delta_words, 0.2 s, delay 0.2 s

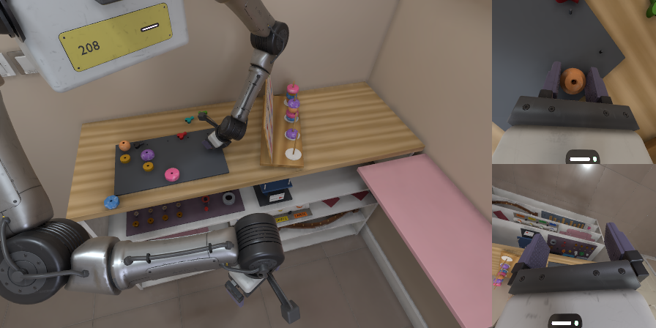R 26 598 195, 0 100 0, -73 0 -69, 94. L -133 802 804, -56 74 38, 56 0 83, 42. Base. Camera 1679, 1 76 65, 100 -1 0

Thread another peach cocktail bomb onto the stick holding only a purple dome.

R right 0 L right 13 up 51 away 2 ccw 1 close 3 B500500500
